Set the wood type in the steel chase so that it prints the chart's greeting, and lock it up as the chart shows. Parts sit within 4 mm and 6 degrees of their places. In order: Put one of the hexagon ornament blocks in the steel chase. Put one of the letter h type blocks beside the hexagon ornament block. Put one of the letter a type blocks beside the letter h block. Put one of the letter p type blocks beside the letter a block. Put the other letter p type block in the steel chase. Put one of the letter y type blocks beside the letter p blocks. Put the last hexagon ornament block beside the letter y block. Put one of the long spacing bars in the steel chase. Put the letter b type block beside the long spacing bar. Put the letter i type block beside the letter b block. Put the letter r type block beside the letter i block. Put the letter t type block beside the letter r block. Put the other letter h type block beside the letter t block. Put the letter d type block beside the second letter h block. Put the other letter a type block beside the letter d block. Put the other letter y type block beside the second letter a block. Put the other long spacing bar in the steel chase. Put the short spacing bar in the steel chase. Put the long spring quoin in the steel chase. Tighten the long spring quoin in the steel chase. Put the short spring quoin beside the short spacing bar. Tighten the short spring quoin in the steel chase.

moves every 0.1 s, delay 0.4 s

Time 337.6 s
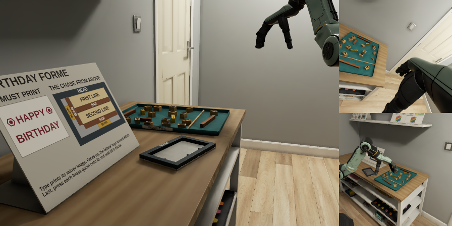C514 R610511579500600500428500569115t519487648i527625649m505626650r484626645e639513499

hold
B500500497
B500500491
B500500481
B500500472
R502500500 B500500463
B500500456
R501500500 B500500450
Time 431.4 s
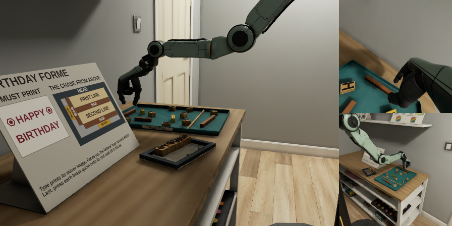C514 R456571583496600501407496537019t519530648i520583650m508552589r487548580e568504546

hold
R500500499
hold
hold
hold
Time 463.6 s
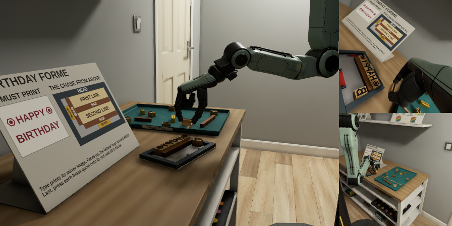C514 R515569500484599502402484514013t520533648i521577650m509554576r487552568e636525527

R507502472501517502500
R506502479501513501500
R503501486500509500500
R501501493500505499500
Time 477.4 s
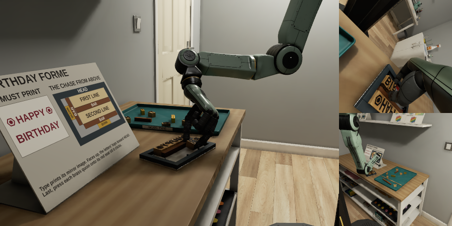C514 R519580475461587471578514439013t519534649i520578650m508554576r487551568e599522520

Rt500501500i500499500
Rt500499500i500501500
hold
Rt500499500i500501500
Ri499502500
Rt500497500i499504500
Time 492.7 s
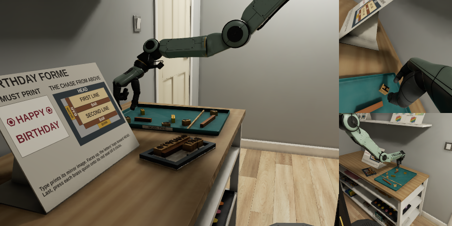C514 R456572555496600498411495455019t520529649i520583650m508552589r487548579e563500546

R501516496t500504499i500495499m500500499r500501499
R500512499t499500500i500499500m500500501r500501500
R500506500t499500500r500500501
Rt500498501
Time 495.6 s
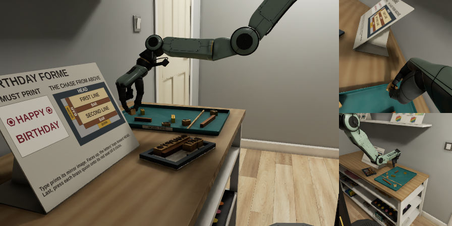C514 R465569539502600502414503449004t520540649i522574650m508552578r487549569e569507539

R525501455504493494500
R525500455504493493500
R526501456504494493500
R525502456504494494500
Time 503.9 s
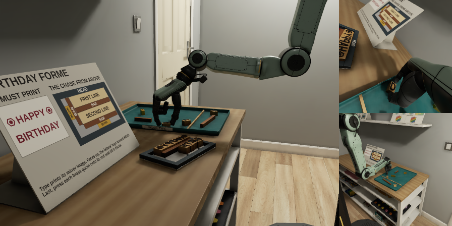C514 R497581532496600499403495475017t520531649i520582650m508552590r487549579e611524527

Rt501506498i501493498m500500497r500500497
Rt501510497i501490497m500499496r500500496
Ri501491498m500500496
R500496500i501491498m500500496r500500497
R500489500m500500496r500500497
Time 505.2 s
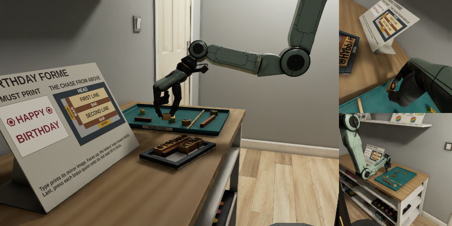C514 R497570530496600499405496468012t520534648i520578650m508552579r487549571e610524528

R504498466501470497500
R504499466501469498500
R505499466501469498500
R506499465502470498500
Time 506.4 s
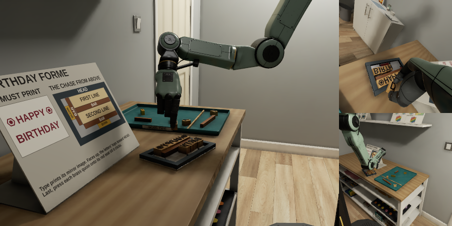C514 R503569487499600508508508401013t520534648i520578650m508554576r486552568e580514519

R506502468501473500500
R505502473501475501500
R504501479501481501500
R503500487500488501500
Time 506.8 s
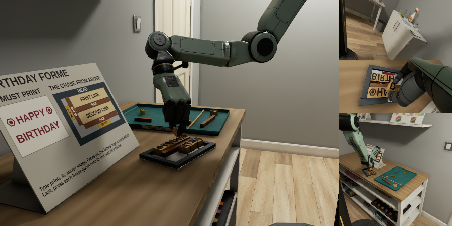C514 R506570474494599510547511412013t520534648i520578650m508554576r486552568e574510512

R502500494500493501500
hold
hold
R499500500
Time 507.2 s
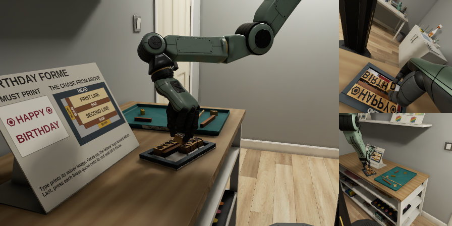C514 R508571461489599509577514438013t520534648i520578650m508554576r486552568e567503501

hold
hold
R499503500500501500500
R498508500
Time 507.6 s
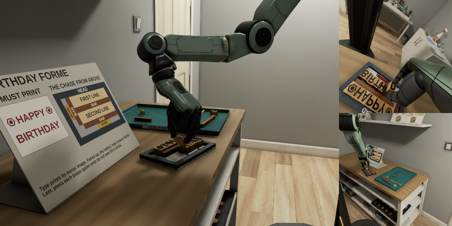C514 R508571460488599509580515441013t520534648i520578650m508554576r486552568e567503501

R498512500500501500500
R499515500499502500500
R500514500
R501510501500500500500
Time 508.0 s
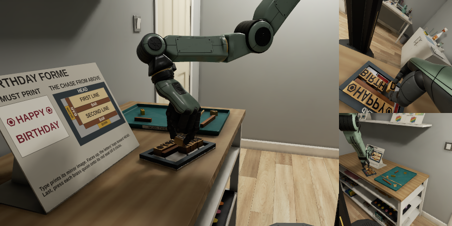C514 R508572460488599509579515440013t520534648i520578650m508554576r486552568e566502501

R502506503
R503502505
R503500504
hold
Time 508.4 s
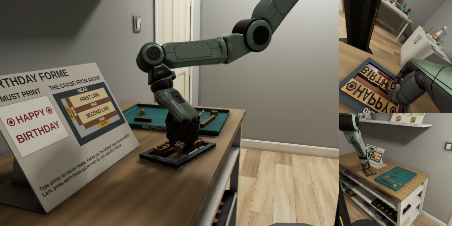C514 R507579460489599509578514439013t520534648i520578650m508554576r486552568e565501500

hold
hold
Rt500504499i501495499
R500500500t499500500i500499500
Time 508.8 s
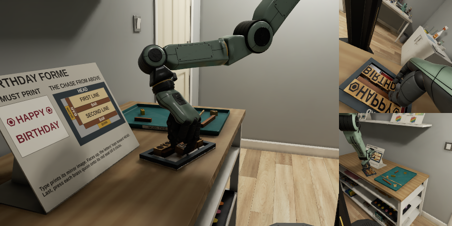C514 R508580462489599508578514439013t520534648i520578650m508554576r486552568e566503501

Rt500499500i500501500
hold
Rt501499500i500501500
Ri500502500
Rt500499500
hold
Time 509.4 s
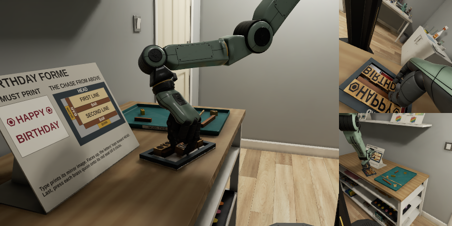C514 R508580462489599509578514439015t519532648i520580650m508554576r486552568e566503501

R500496500i499502500
R500489500
R500483500500501500500m500499504r500498504
R501478501500503500500t500499500m500500507r501497507
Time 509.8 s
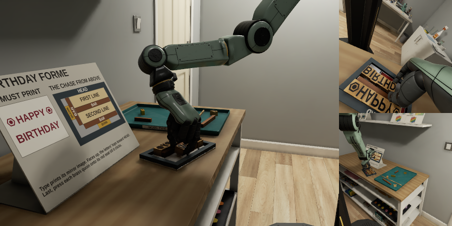C514 R508580462489599509578514439017t520531648i521580650m508554576r486552568e566503501

R502481504499507500500m500500507r501497508
R503490507498513500500m500497506r500499507
R504497511497520501500m500498505r500500505
R504499514497526502500m500499504r500500503
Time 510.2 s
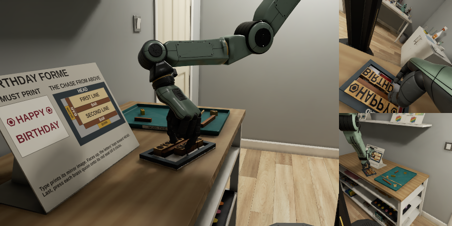C514 R508574462489599509577514438017t520531648i520582650m508553578r486551570e568504502

R503499517497529502500t500499500
R502499519496530503500m500501502
R501500521497530504500m500501502
R499500523498530504500
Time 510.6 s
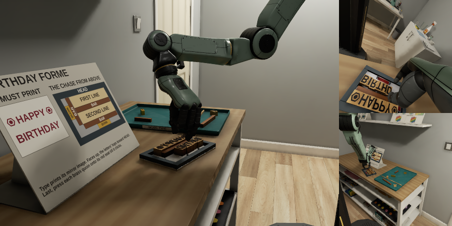C514 R509570464489599508564513424017t520531648i520583650m508551586r486549578e574509507

R498500525498530504500
R498500528498530505500
R498500531499530505500
R499500533500530505500
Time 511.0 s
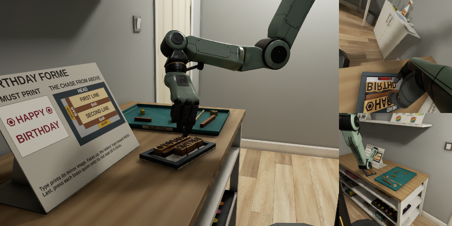C514 R510569474488599509517510402018t520530648i520583650m508552589r487548579e592519517

R500500535501529505500
R500501537502530505500
R501501539502530505500
R503501542503530505500
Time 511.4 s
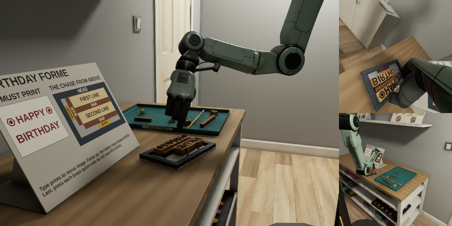C514 R509569487487598512470507405019t520530648i520583650m508552589r487548579e607524522

R505501544504530504500
R506502545504530504500
R509502545504530504500
R511502546505530503500
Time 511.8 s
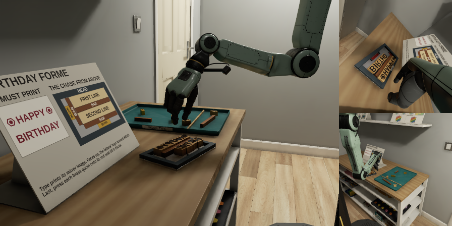C514 R509569502487598518434505425019t520530648i520583650m508552589r487548579e618525523

R514502548506530503500
R517502548506530502500
R519502547506530501500
R522503547506530501500
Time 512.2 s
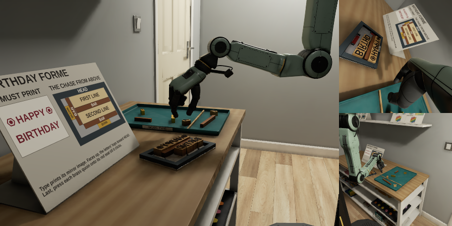C514 R513569522492596527407503463019t520530648i520583650m508552589r487548579e628526524

R525503546506530500500
R527503545506530499500
R529503543506531498500
R531503541506531498500
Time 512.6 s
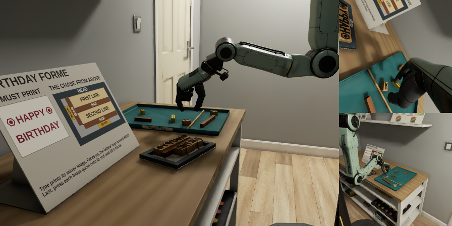C514 R521570543503594534400500509019t520530648i520583650m508552589r487548579e635525524

R530503536506528497500
R528503531505525497500
R523502523504520497500
R516501515503513497500
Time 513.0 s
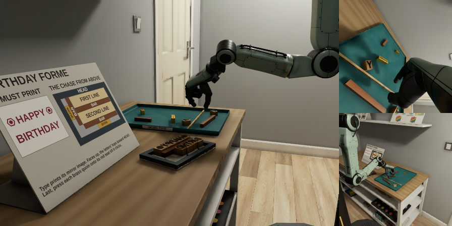C514 R535571565522592534418498558019t520530648i520583650m508552589r487548579e635525523

R508501508502507498500
R503501503
R501500500501501499500
hold
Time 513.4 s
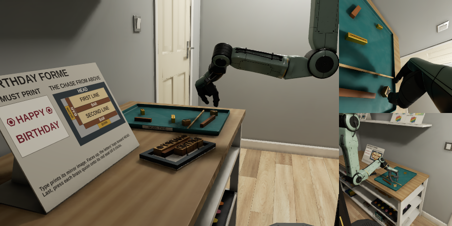C514 R547572577534589529441496581019t520530648i520583650m508552589r487548579e633525523

hold
R500504501t500498500i500502500
R500509501500500499500
R500515501
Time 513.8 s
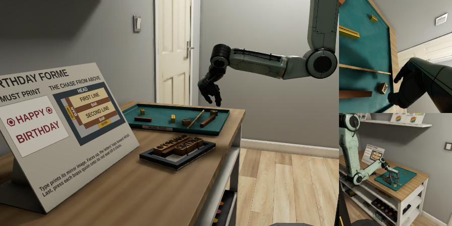C514 R549572579537588528446495584019t520530648i520583650m508552589r487548579e632525523

R500519500
R500516500
R500510500
R500505500
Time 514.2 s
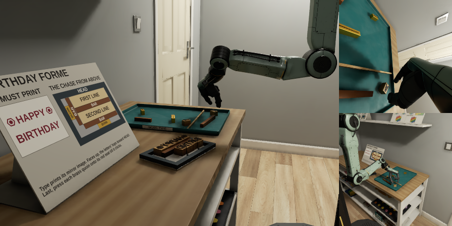C514 R549575579538588528446496584021t520528648i520584650m508552589r487548579e631525523

hold
hold
hold
Rt500502500i500497500
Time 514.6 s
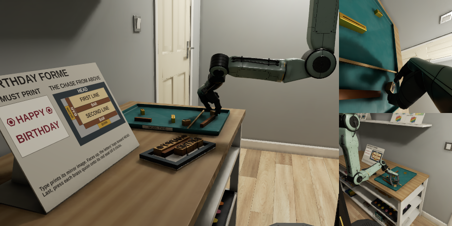C514 R549581579538588529446496584021t520528648i520584650m508552589r487548579e631525523

Rt500504500i500495500
hold
Rt500503500i501495500
Rt500503500i501495500
hold
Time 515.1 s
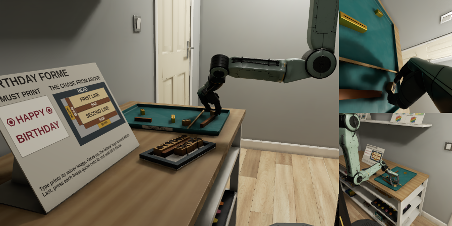C514 R549581579538588528446496584019t520529648i520582650m508552589r487548579e631525523

Rt500501500i500498499
Rt500504499i500495498m500500498r500500499
Rt501508498i501491497m500500496r500500496
Rt501509498
R500496500m500500496r500500496
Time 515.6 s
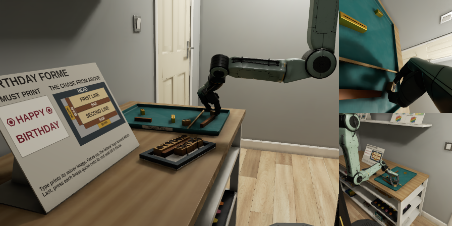C514 R549581579538588529446496584014t520532648i521578650m508552589r487548579e631525523

R500489500m500500496r500500497
R499482500500499500500m500500496r500500497
R497476499500498500500m500500496r500501497
R491479496500495500500
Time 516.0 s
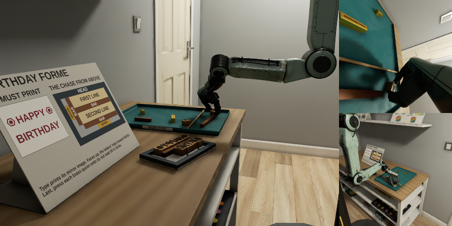C514 R549581579538588528446496584013t520532648i521577649m508552586r487549576e631525523

R481488493500490499500m500500496r500501497
R471495488499484499500
R462498482499478499500m500501497r500501497
R458499477499474499500
